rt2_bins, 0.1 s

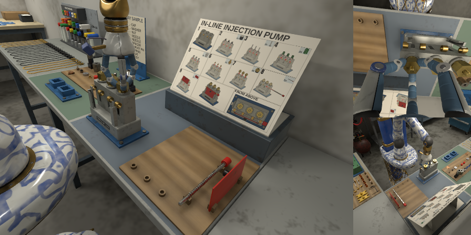R 410 44 991, 1 -1 -100, 43 90 -1, 27, tips 0 -22 146, 18 11 146, -19 11 146. Base. Camera 110 -453 1237, 63 56 -54, 69 -72 7

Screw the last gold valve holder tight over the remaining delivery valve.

0 128 128 128 128 128 89 233 128 129 127 127 128 127 129 127 127 128 128 128
